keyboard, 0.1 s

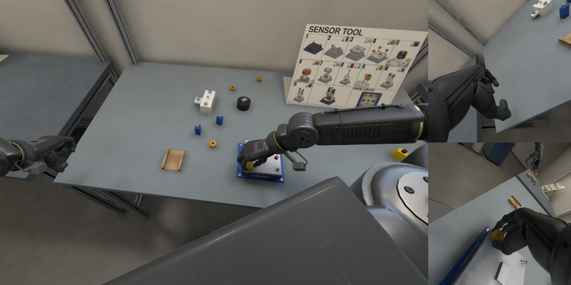R 118 524 249, 0 100 0, -100 0 2, 18, tips 10 26 103, 21 55 106, 2 57 106, -10 49 102, -23 50 92. L -407 452 236, 0 100 0, -1 0 -100, 20, tips 14 -17 90, 14 -62 92, 5 -36 62, -8 -34 55, -18 -32 50. Base. Head -23 57. Camera 584, 0 84 54, 100 0 0

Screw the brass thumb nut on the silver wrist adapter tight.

R> x18 thumb -2 -7 5 index 0 3 1 middle -1 3 2
